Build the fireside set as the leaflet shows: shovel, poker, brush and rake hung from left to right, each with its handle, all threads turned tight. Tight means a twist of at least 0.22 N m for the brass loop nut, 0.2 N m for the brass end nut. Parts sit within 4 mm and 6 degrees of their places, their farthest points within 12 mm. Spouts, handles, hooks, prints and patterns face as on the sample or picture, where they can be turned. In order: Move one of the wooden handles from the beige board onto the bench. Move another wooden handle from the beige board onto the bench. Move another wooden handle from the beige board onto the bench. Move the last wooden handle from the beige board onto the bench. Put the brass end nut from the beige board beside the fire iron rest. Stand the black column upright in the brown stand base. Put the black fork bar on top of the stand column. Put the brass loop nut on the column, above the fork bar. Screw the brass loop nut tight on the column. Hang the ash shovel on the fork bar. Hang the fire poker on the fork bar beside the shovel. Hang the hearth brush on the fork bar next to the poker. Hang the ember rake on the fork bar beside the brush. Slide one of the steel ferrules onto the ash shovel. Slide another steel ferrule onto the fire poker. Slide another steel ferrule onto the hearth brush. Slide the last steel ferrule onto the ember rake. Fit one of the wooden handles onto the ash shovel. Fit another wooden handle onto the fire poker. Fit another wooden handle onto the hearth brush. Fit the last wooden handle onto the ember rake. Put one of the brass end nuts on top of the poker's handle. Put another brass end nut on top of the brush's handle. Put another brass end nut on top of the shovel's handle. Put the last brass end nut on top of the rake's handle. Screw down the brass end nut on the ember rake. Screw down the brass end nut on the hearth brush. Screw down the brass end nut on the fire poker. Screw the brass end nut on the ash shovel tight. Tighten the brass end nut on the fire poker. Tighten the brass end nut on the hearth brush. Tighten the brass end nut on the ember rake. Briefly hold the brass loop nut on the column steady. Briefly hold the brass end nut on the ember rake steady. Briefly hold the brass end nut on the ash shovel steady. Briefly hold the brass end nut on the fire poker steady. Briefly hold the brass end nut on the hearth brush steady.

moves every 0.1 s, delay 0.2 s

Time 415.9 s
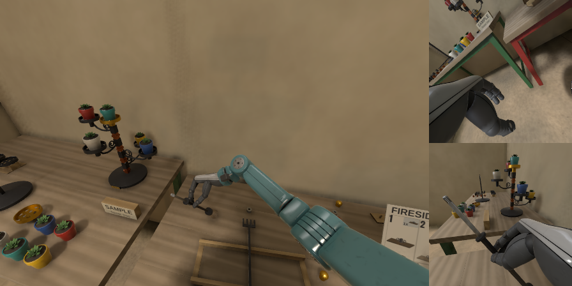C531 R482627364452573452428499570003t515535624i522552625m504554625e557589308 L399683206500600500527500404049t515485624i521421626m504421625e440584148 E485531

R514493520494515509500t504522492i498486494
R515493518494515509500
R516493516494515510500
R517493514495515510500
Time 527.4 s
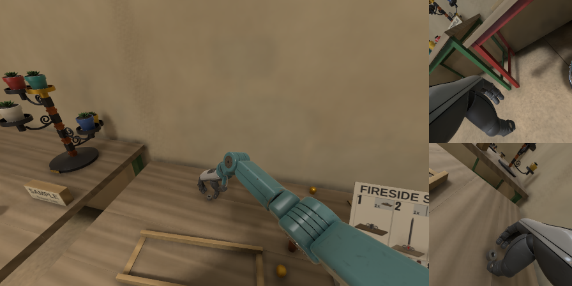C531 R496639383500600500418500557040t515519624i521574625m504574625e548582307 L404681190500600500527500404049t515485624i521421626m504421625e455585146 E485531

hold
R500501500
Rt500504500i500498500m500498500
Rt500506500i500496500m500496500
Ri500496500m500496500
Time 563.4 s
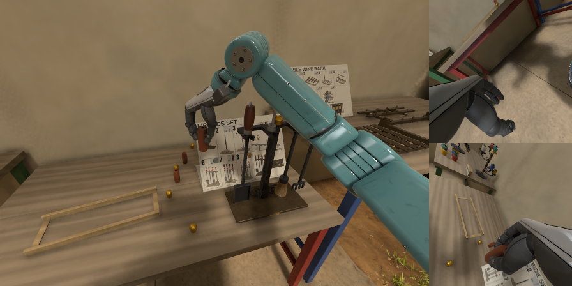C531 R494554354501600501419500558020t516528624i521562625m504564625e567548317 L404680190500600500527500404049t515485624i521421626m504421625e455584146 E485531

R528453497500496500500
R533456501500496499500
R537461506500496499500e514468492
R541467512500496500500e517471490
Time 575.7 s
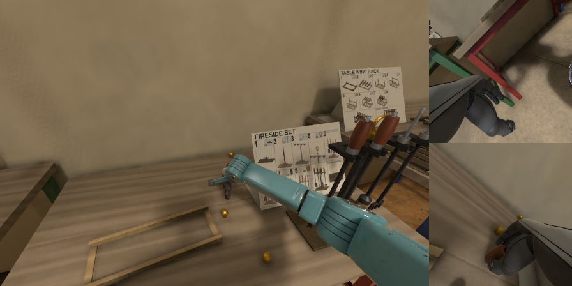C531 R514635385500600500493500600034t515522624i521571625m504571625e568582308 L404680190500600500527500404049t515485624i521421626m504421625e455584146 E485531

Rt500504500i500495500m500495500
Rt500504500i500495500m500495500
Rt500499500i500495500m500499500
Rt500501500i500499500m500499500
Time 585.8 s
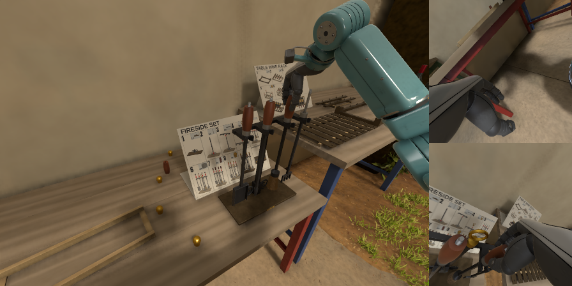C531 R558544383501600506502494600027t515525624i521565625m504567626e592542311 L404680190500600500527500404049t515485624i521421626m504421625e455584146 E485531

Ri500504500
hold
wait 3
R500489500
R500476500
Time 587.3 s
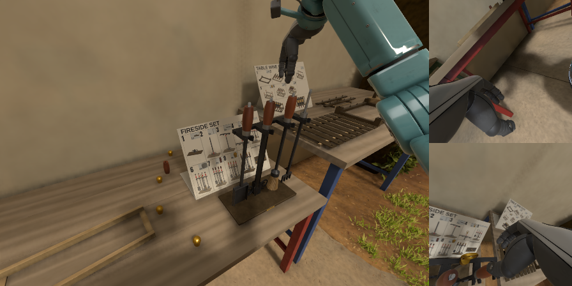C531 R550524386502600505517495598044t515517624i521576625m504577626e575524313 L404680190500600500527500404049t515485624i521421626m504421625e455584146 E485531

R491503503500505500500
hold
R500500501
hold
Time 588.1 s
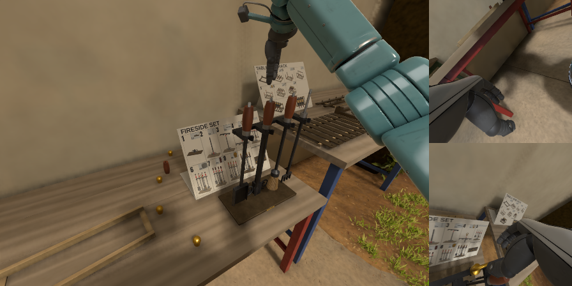C531 R541526388501600503532496595044t515517624i521576625m504577626e564521313 L404680190500600500527500404049t515485624i521421626m504421625e455584146 E485531

B532515525
B543520534
B550523540
B553525543
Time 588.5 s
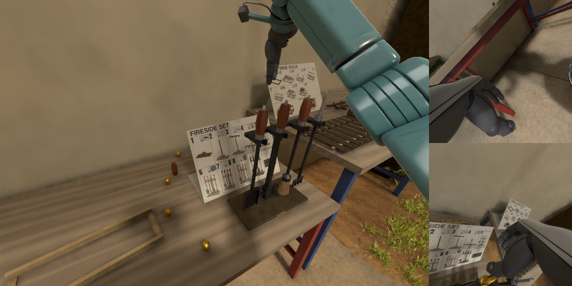C531 R541526389501600504531496595044t515517624i521576625m504577626e563522314 L403680190500600500527500404049t515485624i521421626m504421625e455584146 E485531

B552525542
B548523538
B540519532
B529513524
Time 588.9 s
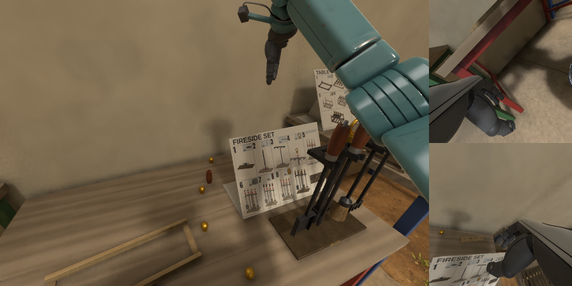C531 R541526388501600503531496595044t515517624i521576625m504577626e564521313 L404680189500600500527500404049t515485624i521421626m504421625e455584145 E485531

B516507513
R502499498
hold
hold
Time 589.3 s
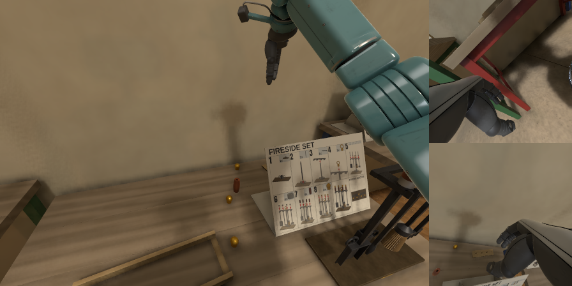C531 R541526388502600503532496595044t515517624i521576625m504577626e564521313 L404680189501600500526500404049t515485624i521421626m504421625e456584145 E485531

hold
hold
hold
R498510503500501500500
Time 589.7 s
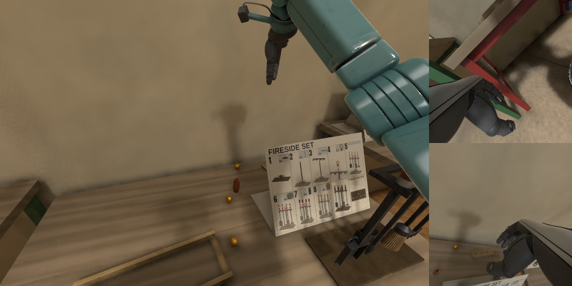C531 R541526388501600504531496595044t515517624i521576625m504577626e564521313 L404680189500600500526500404049t515485624i521421626m504421625e455584146 E485531

R495521507500503500500
R493534511500505500500
R491542513500506500500
R490548514499506500500
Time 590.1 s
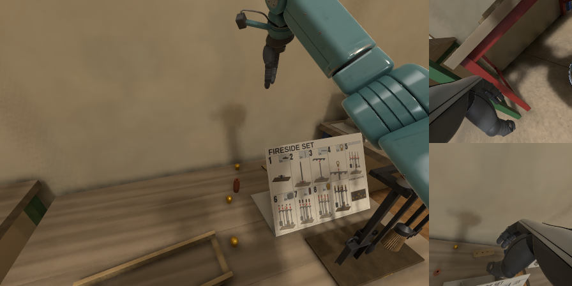C531 R541530390501600503533496594044t515517624i521576625m504577626e564524314 L404680190500600500527500404049t515485624i521421626m504421625e455584146 E485531

R490550513499506501500
R490551511500505501500
R490551509500505500500
R490552507499505500500
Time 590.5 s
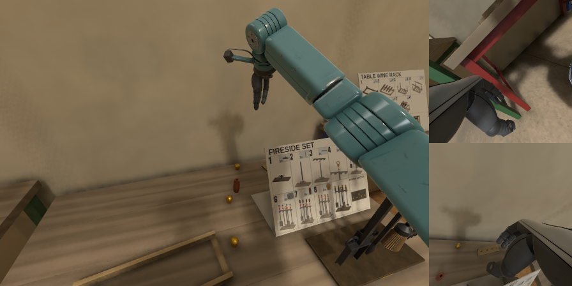C531 R537549395501600502542498591044t515517624i521576625m504577626e561535317 L404680190500600500527500404049t515485624i521421626m504421625e455584146 E485531

R490552505500505500500e495523501
R491552503500504500500e497524500
R492551501500504500500
R491552499499504500500
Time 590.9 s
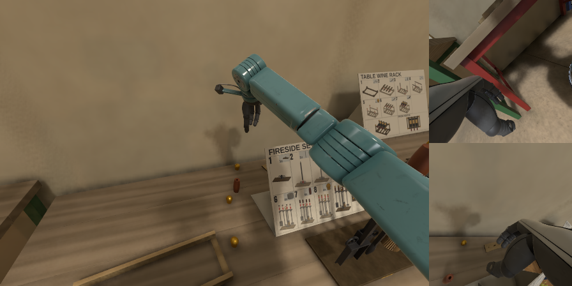C531 R532572398501600502548498588044t515517624i521576625m504577626e559546318 L404680190500600500527500404049t515485624i521421626m504421625e455584146 E485531

R491552498500504501500
R492552495500503501500
R492551493500503501500
R492548492499503500500
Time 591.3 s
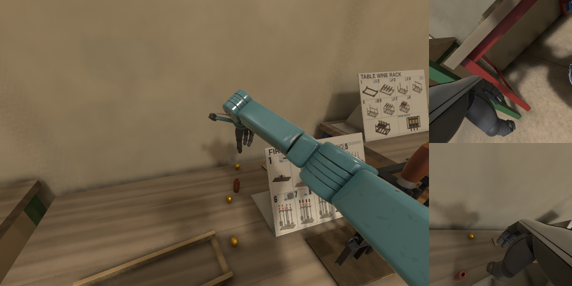C531 R529594398501600501553499585044t515517624i521576625m504577626e556557317 L404680190500600500526500404049t515485624i521421626m504421625e455584146 E485531

R493545492499502500500
R495535494500502501500
R497524496
R498511498
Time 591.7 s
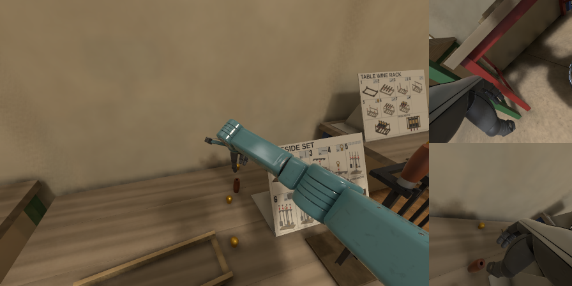C531 R525614395501600500557500583044t515517624i521576625m504577626e554567314 L404680190500600500526500404049t515485624i521421626m504421625e455584146 E485531

hold
hold
hold
hold
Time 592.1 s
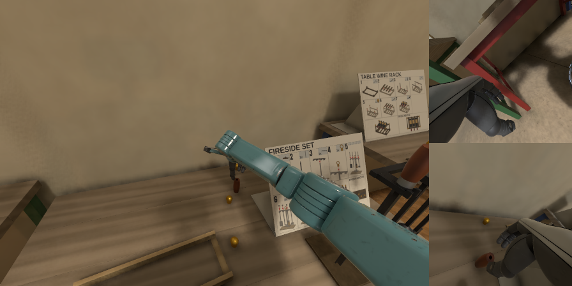C531 R524621394500600500557500582044t515517624i521576625m504577626e553570313 L404680190500600500527500404049t515485624i521421626m504421625e455584146 E485531

R501500500
R502500499
hold
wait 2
R500511500
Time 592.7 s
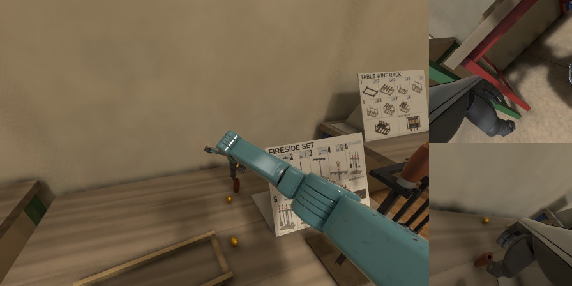C531 R525621394500600500557500582044t515517624i521576625m504577626e554570313 L404680190500600500527500404049t515485624i521421626m504421625e455584146 E485531

R500521499499500499500
R500526499
R499524500
R500522500
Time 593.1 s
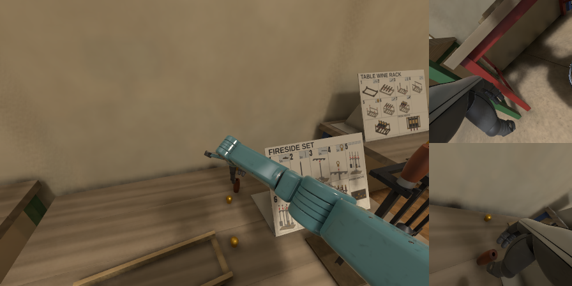C531 R525626393500600499557500582044t515517624i521576625m504577626e552572313 L404680190500600500527500404049t515485624i521421626m504421625e455584146 E485531

R500518500
R500510500
hold
hold
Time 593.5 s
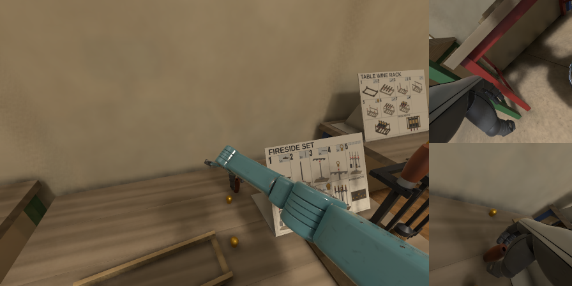C531 R525635393501600499557500582044t515517624i521576625m504577626e548574311 L404680190500600500527500404049t515485624i521421626m504421625e455584146 E485531

Rt500503500i500497500m500497500
Rt501506500i500495500m500494500
hold
Rt500505500i500495500m500494500
Rt500504500i500495500m500494500
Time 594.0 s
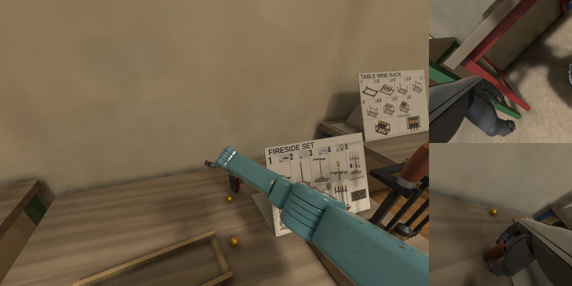C531 R525635393501600499557500582037t515521624i521573625m504573626e548574311 L404680190500600500527500404049t515485624i521421626m504421625e455584146 E485531

Rt500504500i500495500m500494500
Rt500504500i500495500m500494500
Rt500504500i500495500m500494500
Rt499500500i501500500m500494500
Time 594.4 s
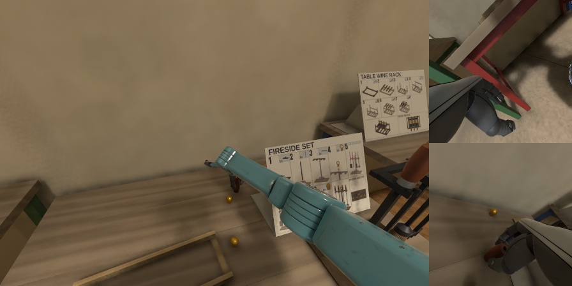C531 R525635393501600499557500582025t515526625i521567625m504565626e548574311 L404680190500600500527500404049t515485624i521421626m504421625e455584146 E485531

Rt500505499i500498499m500499499
Rt501513497i500494498m500498498
Rt502520494i499489497m500496497
Ri499489497
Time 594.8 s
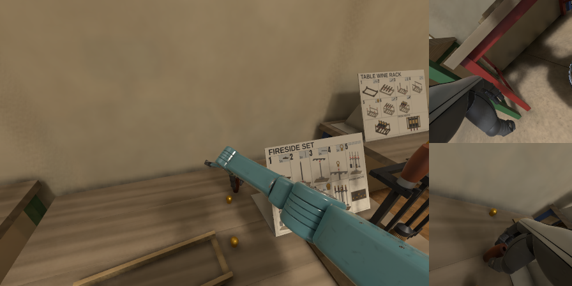C531 R525635393501600499557500582023t515526625i521565625m504562626e548574311 L404680190500600500527500404049t515485624i521421626m504421625e455584146 E485531

Rt501518495i499487497m501494498
Ri499487496
hold
hold
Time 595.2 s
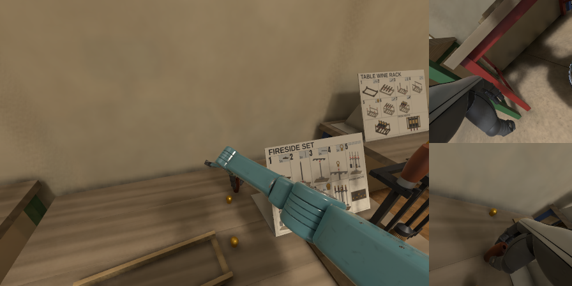C531 R525635393501600499557500582020t515529624i521565626m504562625e548574311 L404680190500600500527500404049t515485624i521421626m504421625e455584146 E485531

R500490500e507495503
R500480500
R500473500
R500472500
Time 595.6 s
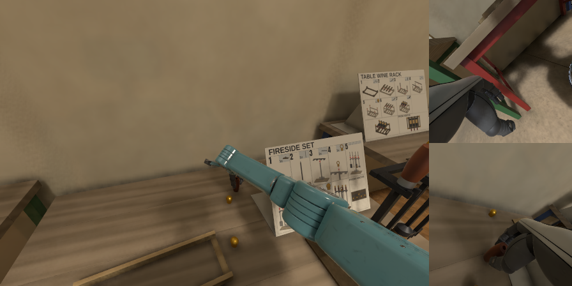C531 R525632393501600500557500582020t515528624i521565625m504562625e549574311 L404680190500600500526500404049t515485624i521421626m504421625e455584146 E485531

R500467500
R500462500
R500455500500497500500
R501449499500494500500
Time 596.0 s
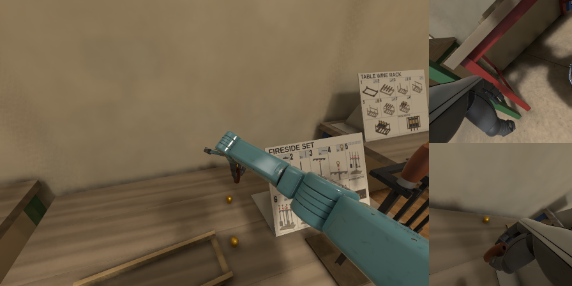C531 R525619393501600500558500582020t515528624i521565625m504562625e554570313 L404680190500600500527500404049t515485624i521421626m504421625e455584146 E485531

R502446499500492500500e515478506
R501446499500491500500e513475506
R501446499500491500500
R501447498500491500500
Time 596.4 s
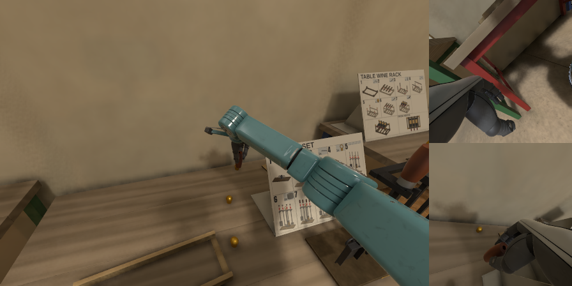C531 R525598393500600500550500587020t515528624i521565625m504562625e559563316 L404680190500600500527500404049t515485624i521421626m504421625e455584146 E485531

R501446498500491500500
R501446498500491499500
R501446499500491499500
R502446499500491500500
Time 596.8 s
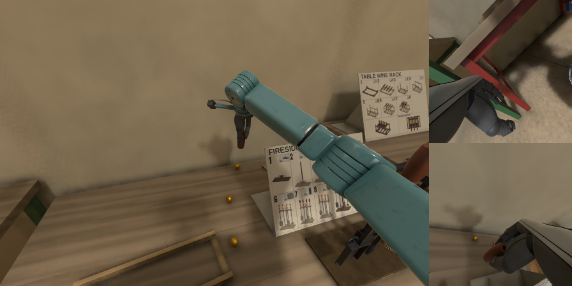C531 R526575392501600501538499593020t515528624i521565625m504562625e562552317 L404680190500600500527500404049t515485624i521421626m504421625e455584146 E485531

R506447498500491500500
R511448497500491500500
R519451496501492500500e510470496
R526454495501492500500
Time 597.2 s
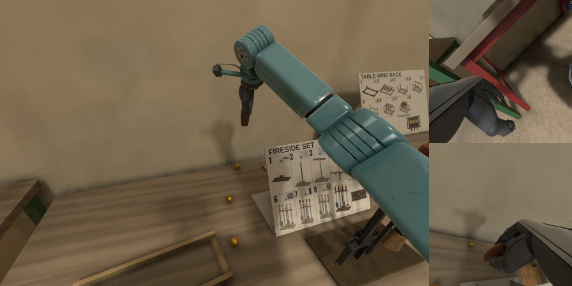C531 R527552392501600501525499597020t515528624i521565625m504562625e562540317 L404680189500600500527500404049t515485624i521421626m504421625e455584146 E485531

R532457494500493500500
R535460494500493500500
R538464494500493500500
R541467494500494499500
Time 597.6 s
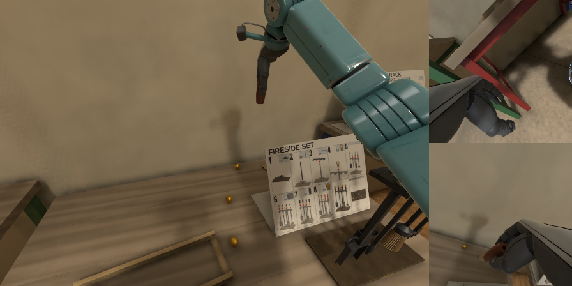C531 R539533389501600501514498599020t515528624i521565625m504562625e566528315 L404680190500600500527500404049t515485624i521421626m504421625e455584146 E485531

R541470494500494499500
R539472494501495500500
R531479495501496500500
R521486497500497500500
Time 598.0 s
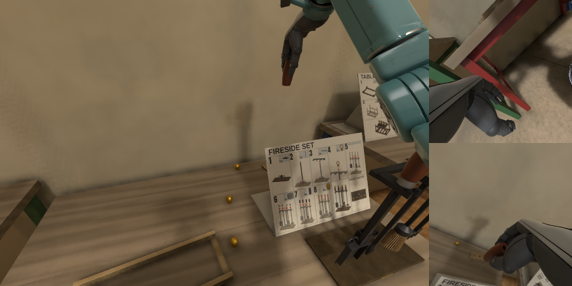C531 R556519387501600502504498600020t515528624i521565625m504562625e573519312 L404680190500600500527500404049t515485624i521421626m504421625e455584146 E485531

R509493499
hold
R500500500t502518494m500495498
hold
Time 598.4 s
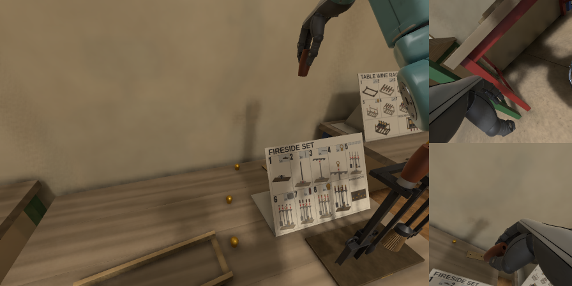C531 R563514386501600502501498600020t515528624i521565625m504562625e575514309 L404680190500600500527500404049t515485624i521421626m504421625e455584146 E485531

B499499499
B493495495
B483489486
B472481477
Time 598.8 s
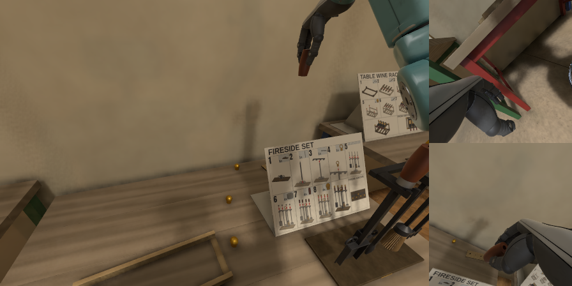C531 R564514386501600502501498600020t515528624i521565625m504562625e575514309 L404680189500600500526500404049t515485624i521421626m504421625e455584146 E485531

B462474469
B455469463
B451467459
B450467459
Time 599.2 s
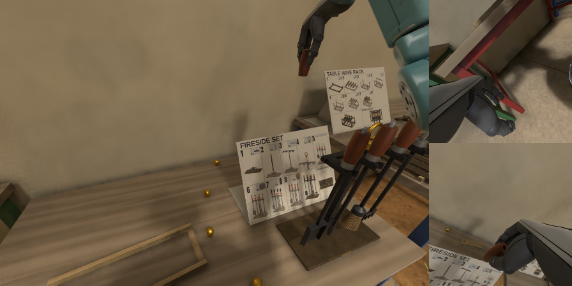C531 R564514386501600502501498600020t515529624i521565625m504562625e571514311 L404680189500600500526500404049t515485624i521421626m504421625e453584146 E485531

B453468461
B459472466
B468478473
B478485481
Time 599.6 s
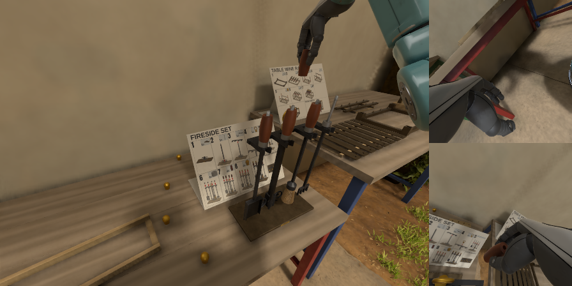C531 R563514386501600502501498600020t515528624i521565625m504562625e571514312 L404680190500600500526500404049t515485624i521421626m504421625e453584147 E485531

B490493491
hold
hold
hold
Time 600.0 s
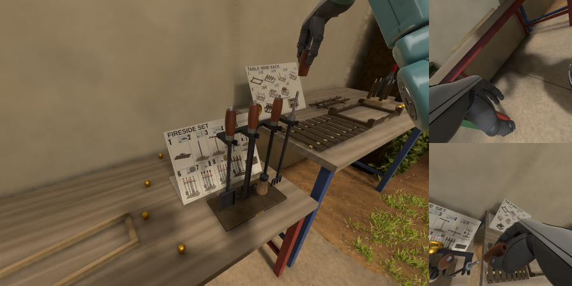C531 R563514386501600502501498600020t515528624i521565625m504562625e575514309 L403680190500600500527500404049t515485624i521421626m504421625e455584146 E485531

hold
hold
hold
R503506499
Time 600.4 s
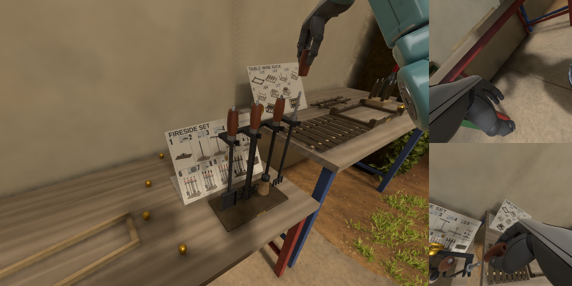C531 R563514386501600502501498600020t515529624i521565625m504562625e575514309 L404680190500600500527500404049t515485624i521421626m504421625e455584146 E485531

R505512499500501500500
R504516500
R501515500500500500500
R500510500
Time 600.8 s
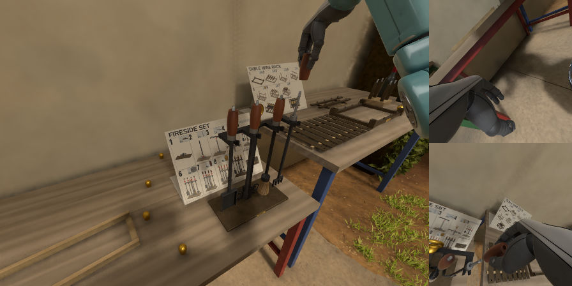C531 R565517385501600502502498600020t515529624i521565625m504562625e578517310 L404680190500600500526500404049t515485624i521421626m504421625e455584146 E485531

hold
hold
hold
hold
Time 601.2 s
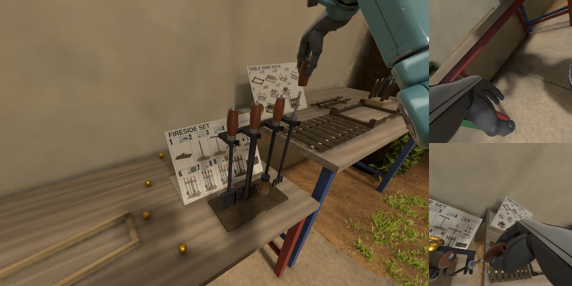C531 R565520385501600502502498600020t515529624i521565625m504562625e581522311 L404680190500600500526500404049t515485624i521421626m504421625e455584146 E485531

hold
R499500501
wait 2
R500500500
hold
R500501500
R501505500502500501500
R502510499504500502500
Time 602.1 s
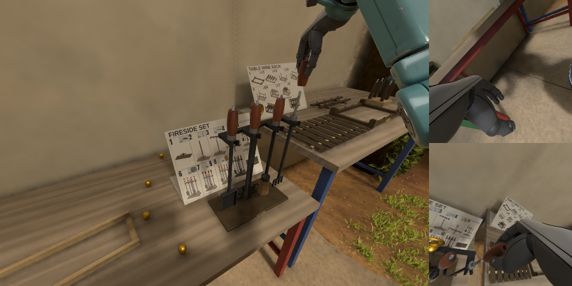C531 R564520386501600502502498600020t515529624i521565625m504562625e580522311 L404680190500600500527500404049t515485624i521421626m504421625e455584146 E485531

R502511499503500502500
R500509499
R499507499
R500507500
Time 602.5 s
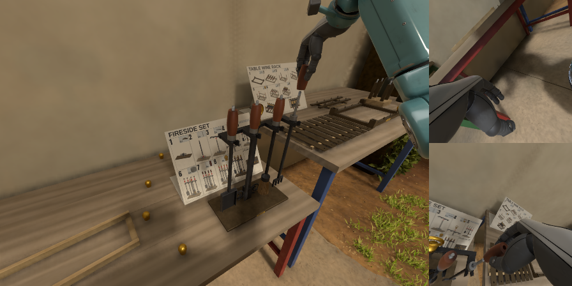C531 R565524386499600506502494600020t515529624i521565625m504562625e585527311 L404680190500600500527500404049t515485624i521421626m504421625e455584146 E485531

hold
R500501500
hold
hold
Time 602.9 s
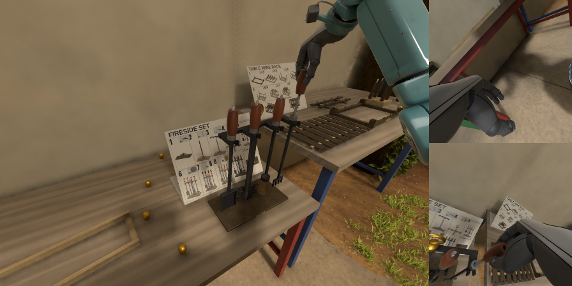C531 R565526386499600506502494600020t515528624i521565625m504562625e586529311 L404680190500600500527500404049t515485624i521421626m504421625e455584146 E485531

R500508500
R500517501
R501524501
R500527501
